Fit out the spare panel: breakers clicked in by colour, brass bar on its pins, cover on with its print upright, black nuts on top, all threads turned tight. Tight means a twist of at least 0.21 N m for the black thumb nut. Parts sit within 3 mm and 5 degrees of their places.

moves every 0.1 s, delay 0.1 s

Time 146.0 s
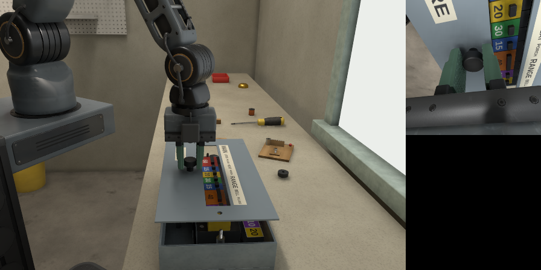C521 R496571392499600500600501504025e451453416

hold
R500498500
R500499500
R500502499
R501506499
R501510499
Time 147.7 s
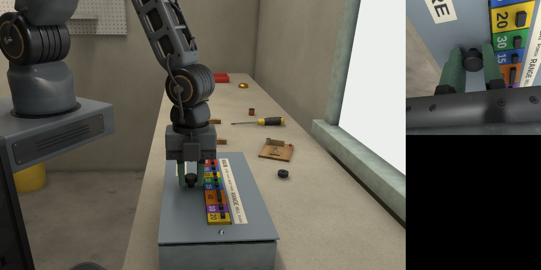C521 R496581392500600500600500504025e456459413

R500504500
hold
hold
R500502500500500500510
R500502500500500500506
hold
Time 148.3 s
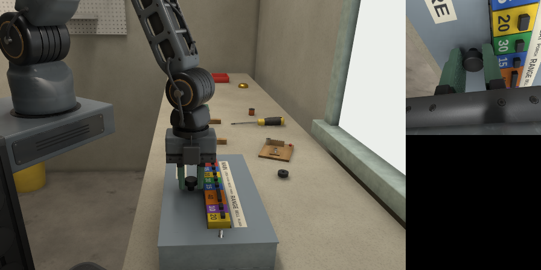C521 R496582392500600500600500504025e457459412

hold
hold
hold
hold
hold
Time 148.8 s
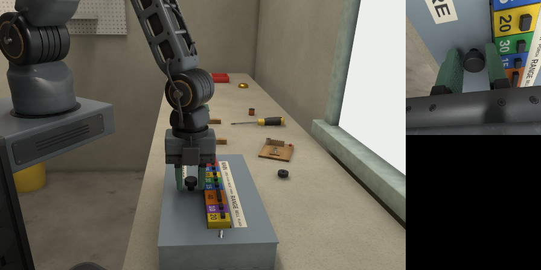C521 R496582392500600500600500504031e457459412

hold
R500485503500503500515
R501472506500508500500
R502474512500518500500
R504487519500526500500
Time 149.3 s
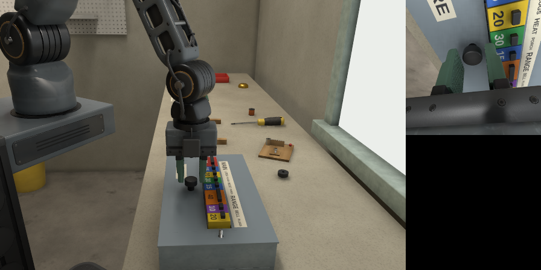C521 R497575393500600500600500496038e453454416

R506496523500532500500
R505498524500534500500
R504500524500535500500
R505500523500535500500
R506500524501535500500
